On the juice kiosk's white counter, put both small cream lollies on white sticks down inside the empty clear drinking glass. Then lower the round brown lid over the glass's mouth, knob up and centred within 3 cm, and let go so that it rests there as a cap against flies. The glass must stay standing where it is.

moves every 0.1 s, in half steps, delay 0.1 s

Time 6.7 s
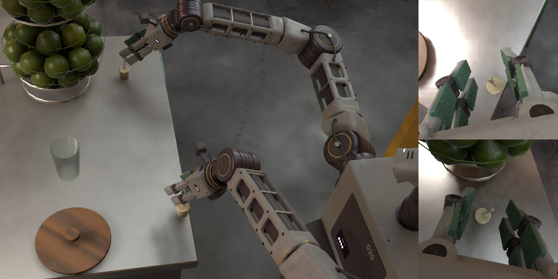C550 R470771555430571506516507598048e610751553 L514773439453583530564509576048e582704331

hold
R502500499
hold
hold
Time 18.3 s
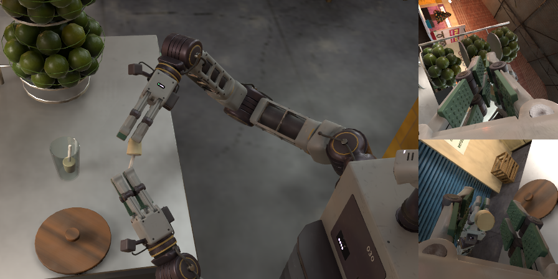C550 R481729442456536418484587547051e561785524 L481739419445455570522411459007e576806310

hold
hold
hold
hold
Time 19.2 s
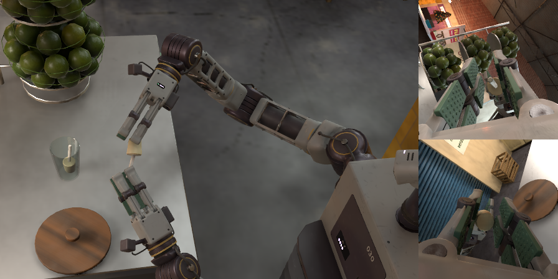C550 R481729442456536418484587547028e561785524 L481738419445455570521411459034e576806310

R504496499 L505496496
R502496506504500499500
R494496513509502496500 L504498494
R477500519519506493500 L506502487
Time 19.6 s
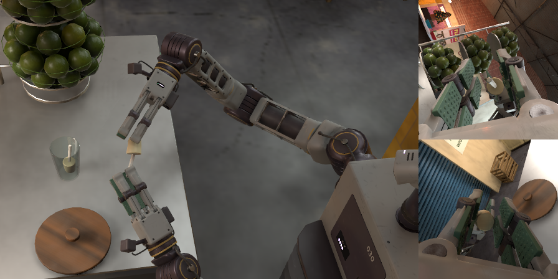C550 R481729443456538418485586548028e560785524 L482739419445455570521411459036e576806310

R460504524531508490500e463454471 L509504479
R447510523538510488500e453448456 L517500472
R438514522544510485500 L524496467
R433516521546512487500 L541492472
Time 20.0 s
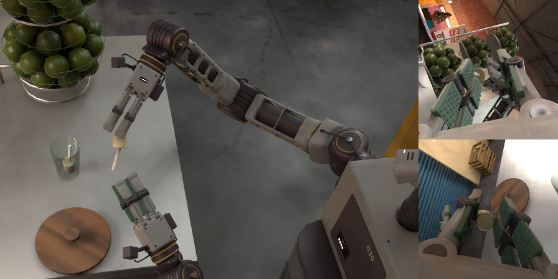C550 R471732448456559432494574567028e554776520 L484739415445455570521411459036e578807307

R432514524548514486500 L558490478
R432514524548514486500 L565490486
R438512524546512487500 L559498492
R440512523543510488500 L554506496
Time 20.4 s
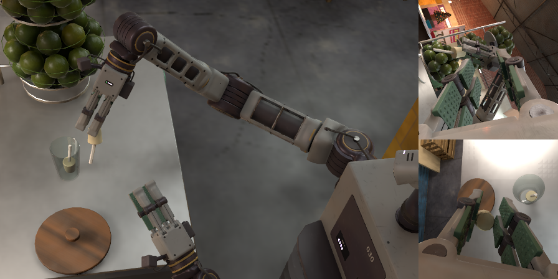C550 R455736453460583460507546588028e546760508 L495739410445455570521411459036e582803296

R447510518539510489500 L542508499
R454510515533508492500 L528506500
R460508513530508495500 L517506500
R464508512528506494500 L515504499
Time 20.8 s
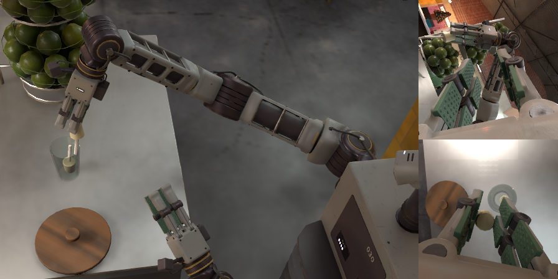C550 R444739457466593485515521597028e542745493 L501741410445455570521411459036e585802291

R471504509524506495500 L512500498
R482500505516504498500 L507498497
R494498502509502501500
hold
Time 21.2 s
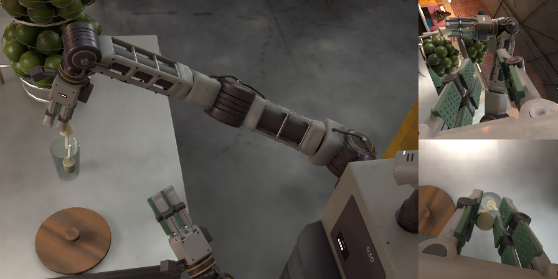C550 R437740459469595500519506598028e541736480 L503742410445455570521411459036e586803290

hold
R506500500500500500500
hold
hold
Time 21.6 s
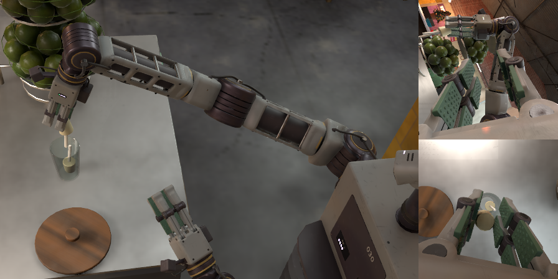C550 R437740459469595501519505598028e541735479 L503742410445455570521411459036e586803290

R507500497
R509500496 L506494498
hold
hold
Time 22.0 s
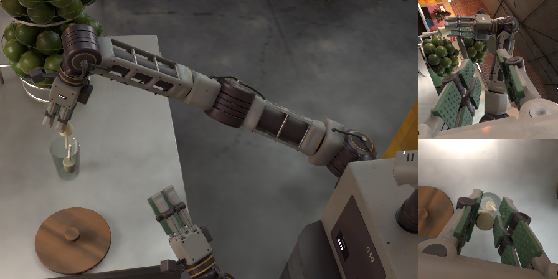C550 R437741459469595501519505598028e541736480 L503742410445455570521411459036e586803290

hold
R495504498499500498500
R487514499
R487534499499500498500
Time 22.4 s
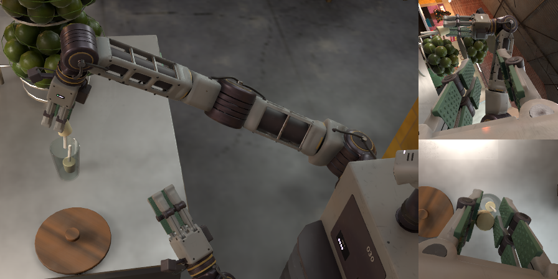C550 R436742459470596500519506598028e541735477 L503742411445455570521411459036e586802290

R489554500
R496566501
R503564503
R507552502
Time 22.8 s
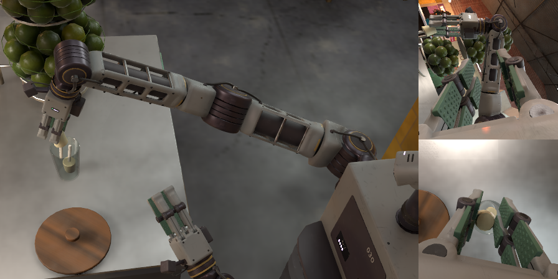C550 R433754459470596501519505598028e540740479 L503742410445455570521411459036e586802290

R508538499
R507524495
R507516495
hold
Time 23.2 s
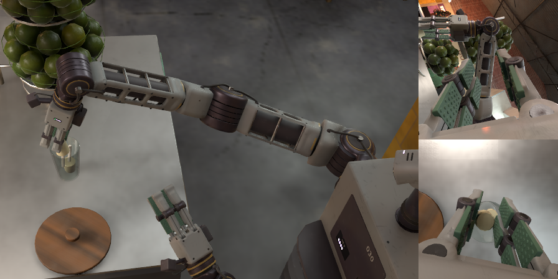C550 R433762460470596500519506598028e539748485 L503742411445455570521411459036e586802290

hold
hold
hold
hold
hold
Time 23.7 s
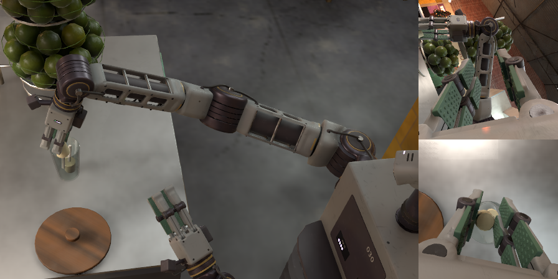C550 R433763459471596500519506598028e539749486 L503742410445455570521411459036e586802290

R504496499
hold
R504496500
hold
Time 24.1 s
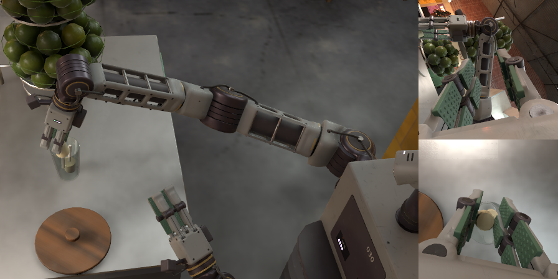C550 R433763460471596500519506598028e539749486 L503742410445455570521411459036e586802290

hold
R506496498
R506496498500500500532
hold
hold
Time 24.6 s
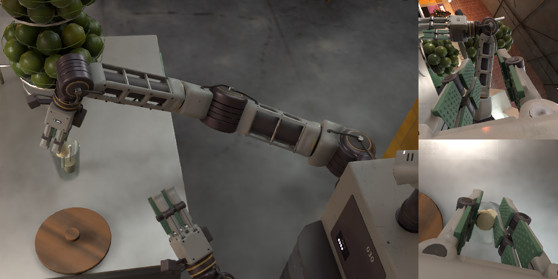C550 R433762460471596500519506598030e539749486 L503742410445455570521411459036e586802290

hold
hold
hold
R506492498
R507482497
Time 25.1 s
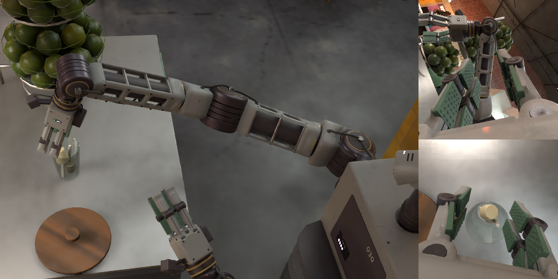C550 R433762460471596500519506598060e539749486 L503742410445455570521411459036e586802290

R510476488
R513474473
R522482451503500501500
R529500425503498503500e492520479
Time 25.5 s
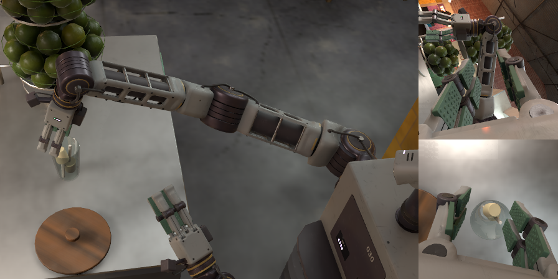C550 R434759457471596500519506598060e539747484 L503742410445455570521411459036e586802290

R536520405505498502500e489532476
R539530395505498502500e489536472
R540532391
R540534391503498501500
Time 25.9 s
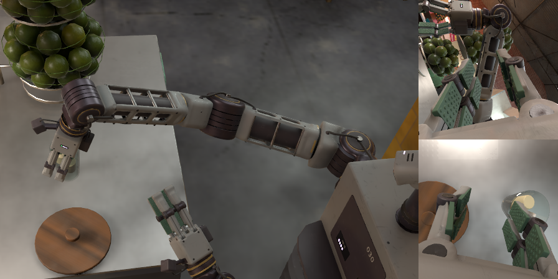C550 R440762439469595503518503598060e537753481 L503742410445455570521411459036e586802290

R539534395505498502500
R538530404
R531524424503500501500
R521514449
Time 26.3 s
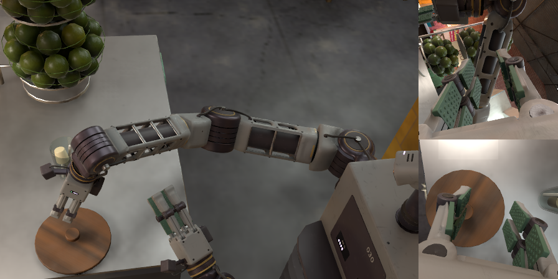C550 R448770417467594505517501599060e536758475 L503742410445455570521411459036e586802290

R511506472
R505500492
R504498500
hold
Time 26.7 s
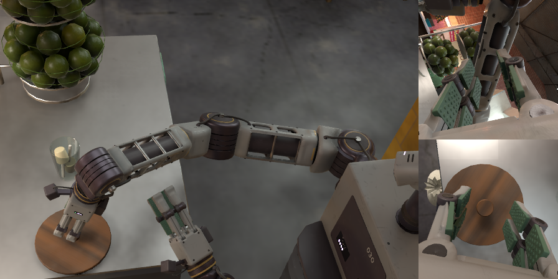C550 R451772409467594506517500599060e536759471 L503742410445455570521411459036e586802290

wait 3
R503498501
hold
hold
R503496501
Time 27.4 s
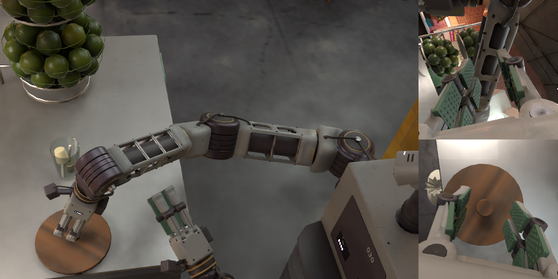C550 R451772409467594505517500599060e536759471 L503742410445455570521411459036e586802290

hold
R504498500 L504498500
R504506500 L515508501
R502516499 L530522499
R502528499501498502500 L549540499
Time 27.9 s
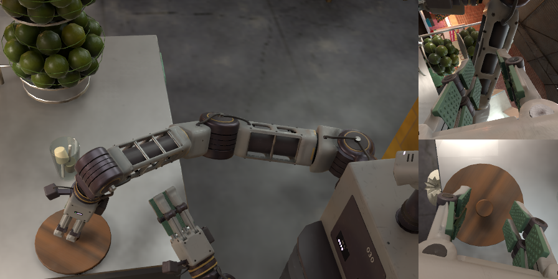C550 R451773410467594505517500599060e536759472 L505744410445455570521411459036e587803290

R504538499 L558550499
R504542499 L549542500
R504540499e500528496 L534526500
R502530499 L517510500e512518504
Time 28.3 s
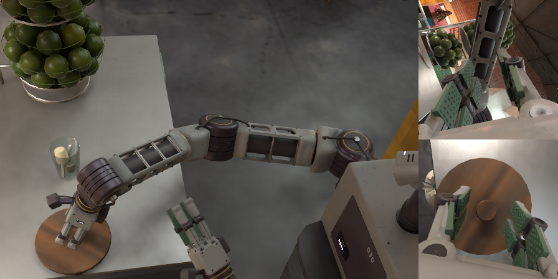C550 R451782409466594506516500599060e536763474 L514753410445455570521411459036e595811288

R501518497 L507500502e501506504
R502508499 Le498506505
hold
hold
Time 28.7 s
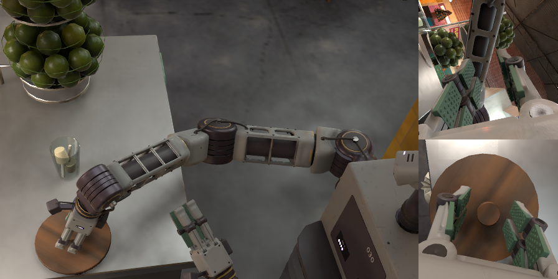C550 R450786409466594505516500599060e536767474 L515755410445455570521411459036e596813288

hold
hold
hold
L503496503
hold
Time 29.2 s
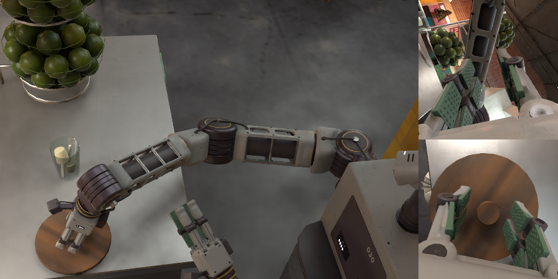C550 R450786409466594505516500599060e536767474 L515755410445455570521411459036e596813288

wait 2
R504498500500500500460
R504498500500500500460
R503498501500500500460
R503496501500500500460
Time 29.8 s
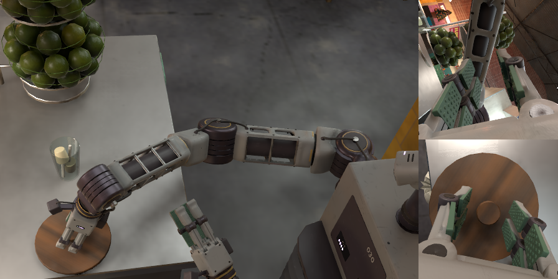C550 R451786409466594505516500599052e536767474 L516755410445455570521411459036e596813288

R503496501500500500466
hold
R504490500
R504478500
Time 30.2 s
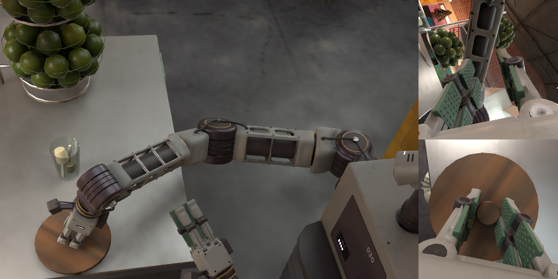C550 R450786409466594505516500599032e536767474 L516755410445455570521411459036e596813288

R502456506
R500430517
R498406533
R496392546
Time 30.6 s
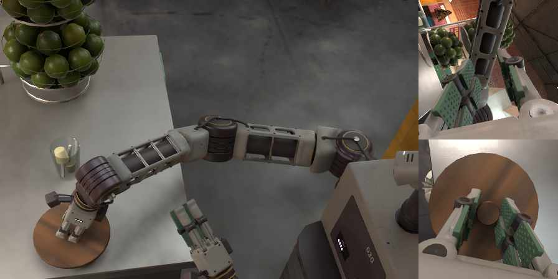C550 R450778411466594505516500599032e536763473 L515755410445455570521411459036e596813288

R492396563
R488410575
R485434589
R482462603
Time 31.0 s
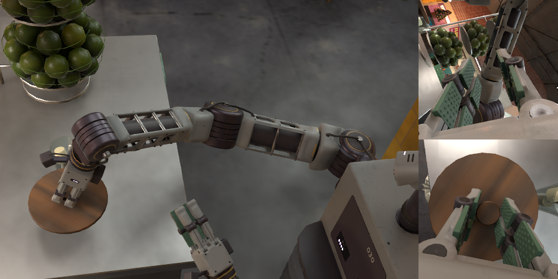C550 R447758423467594505516500599032e537751475 L516755410445455570521411459036e596813288

R479484613e509498541
R480496615e506504538
R482500603
R486504582
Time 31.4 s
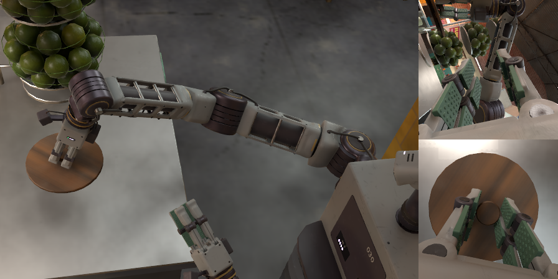C550 R442753446466594506516500599032e539749485 L515755410445455570521411459036e596813288

R493504554
R500502528
R502500512
hold
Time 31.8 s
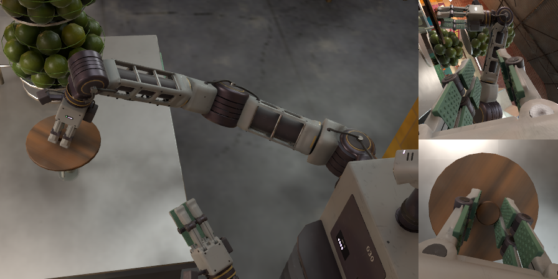C550 R439755460466594506516500599032e540750491 L515755411445455570521411459036e596813288

hold
hold
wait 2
R505494496
R507494495
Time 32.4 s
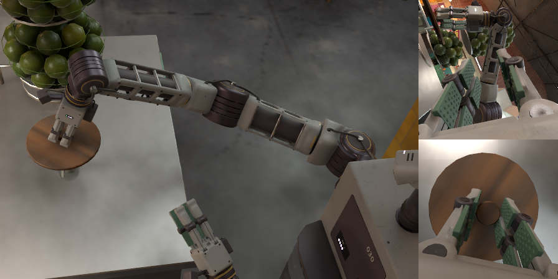C550 R439755460466594506516500599032e540750491 L515755410445455570521411459036e596813288

R507494495
hold
hold
R506496498
R506502498
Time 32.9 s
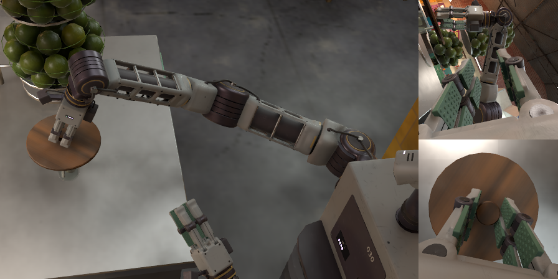C550 R439755460466594506516500599032e540750491 L515755410445455570521411459036e596813288

R504506499
R504508499
R504506499498500501500
R506506498
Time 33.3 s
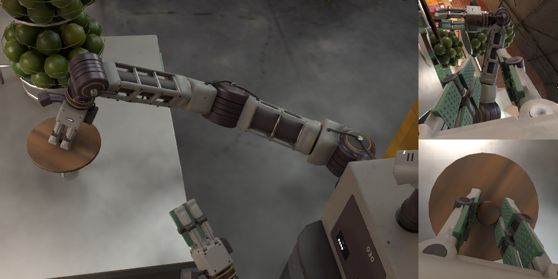C550 R439758460466594506516500599032e540751492 L515755410445455570521411459036e596813288

R506506498
R506508498
R504494499
hold
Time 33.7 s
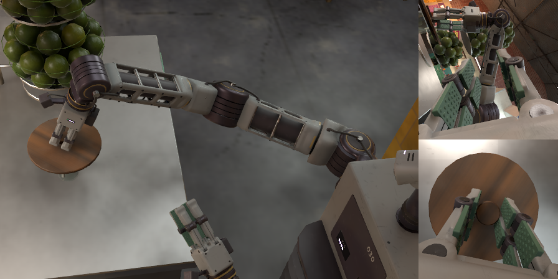C550 R439758460466594506516500599032e540752493 L516755410445455570521411459036e596813288

hold
hold
hold
hold
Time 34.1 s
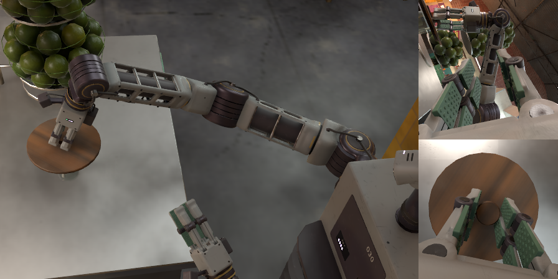C550 R439758460466594505516500599032e540752493 L515755410445455570521411459036e596813288

R506496498500500500522
hold
hold
hold
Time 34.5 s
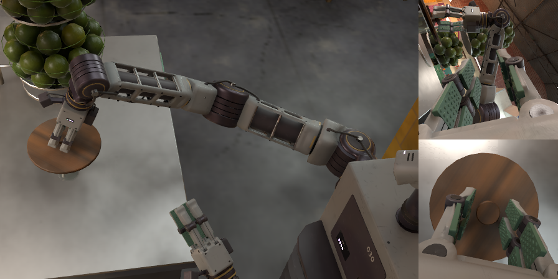C550 R439758460466594505516501599054e540752493 L516755410445455570521411459036e596813288

R503494497
R504484499
R508466499
R519444504
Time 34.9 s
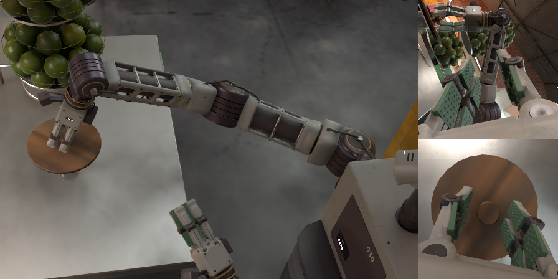C550 R439757460466594505516500599054e540751492 L515755410445455570521411459036e596813288

R533424509
R549414516e514456510
R556420517e519450521
R547440516e518458519
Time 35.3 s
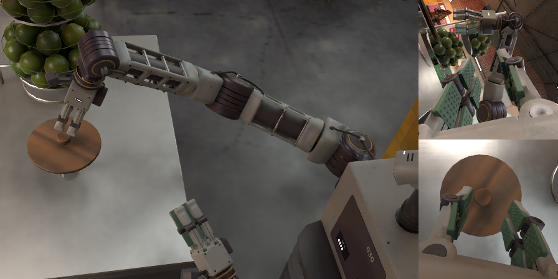C550 R446741463466594505516500599054e542744493 L515755410445455570521411459036e596813288

R530462510e514472510
R514482503
hold
hold
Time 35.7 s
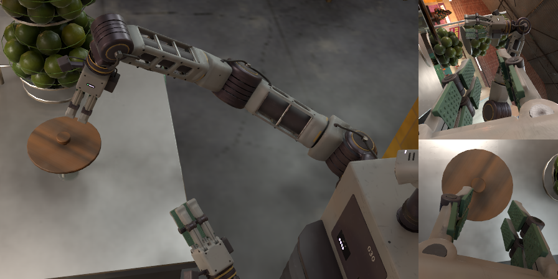C550 R451734465466594505516500599054e545738498 L516755411445455570521411459036e596813288

hold
hold
hold
hold
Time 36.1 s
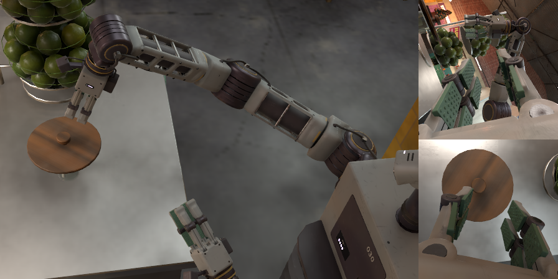C550 R450735465466594505516500599054e545738498 L515755410445455570521411459036e596813288

hold
hold
hold
hold
hold
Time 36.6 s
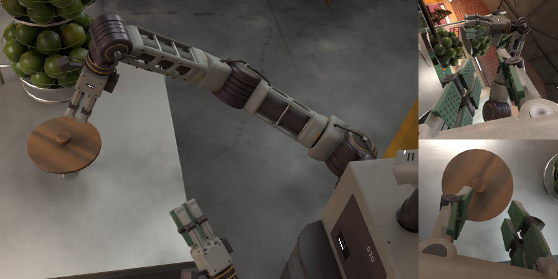C550 R450735465466594505516500599054e545738498 L515755410445455570521411459036e596813288

hold
hold
hold
hold
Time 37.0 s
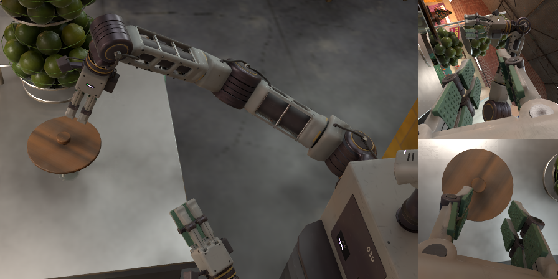C550 R450735465466594505516500599054e545738498 L516755410445455570521411459036e596813288

hold
hold
hold
hold
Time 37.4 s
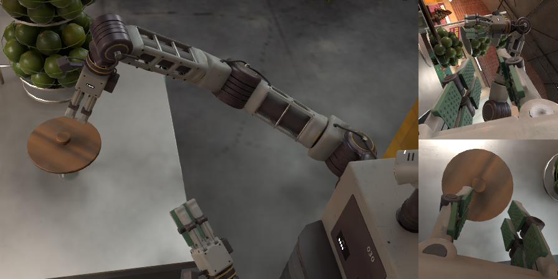C550 R450735465466594505516500599054e545738498 L516755410445455570521411459036e596813288

done
